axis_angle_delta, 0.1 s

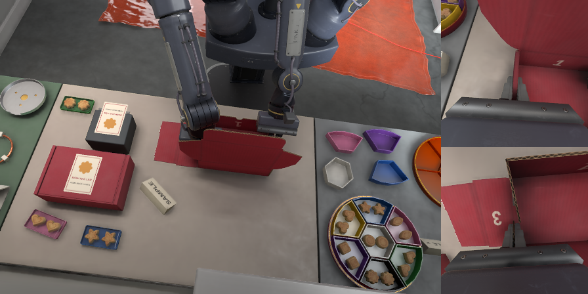R 503 -246 15, -2 1 -100, 11 99 0, 2. L 519 -39 38, 63 -8 -77, -11 -99 1, 8. Base. Camera 860 -251 811, -42 7 -90, 2 100 7

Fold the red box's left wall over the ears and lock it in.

right position: -0.2 -0.2 -1.5; rotation: -0.15 0.47 0.87 1.4; gripper: 0.0
left position: 0.5 1.0 -0.1; rotation: 0.33 0.46 0.83 1.0; gripper: 2.0
base: 0.0 0.0 0.0
